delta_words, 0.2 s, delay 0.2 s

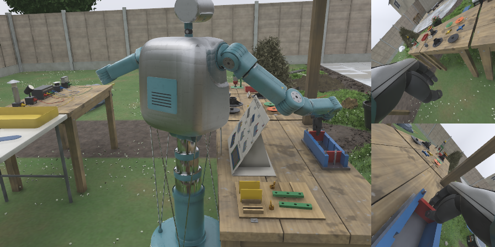R 672 589 1492, 3 99 12, 7 -12 99, 6, tips 15 35 124, 21 55 125, 4 55 126. L -198 387 1937, -1 100 0, -63 -1 -78, 24, tips 15 -27 124, 21 -66 125, 4 -66 125. Base. Camera 655, -1 32 95, 100 4 0

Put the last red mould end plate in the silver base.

R left 1 down 12 away 1 tipaway 2 close 6t501505498i500498499m500498499 L right 0 open 1t500500500i500500500m500500500 B500500500
